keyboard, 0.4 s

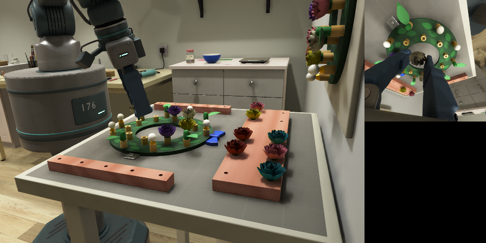R -100 147 580, 21 96 18, -33 -10 94, 33. Camera 1024, -2 31 95, 100 5 0

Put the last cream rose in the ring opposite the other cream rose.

> a21 f11 s2 q3 x3
